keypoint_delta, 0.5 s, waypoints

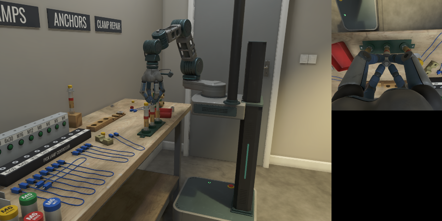R -65 295 1327, 0 100 0, -90 0 -43, 20, tips 0 -20 156, 19 0 157, 0 19 157, -20 0 157. Base. Camera 452, 0 26 97, 100 -1 0

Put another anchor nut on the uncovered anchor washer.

R500500500484501466516501532t500508496i484500492m500486493r515500493 B500500500
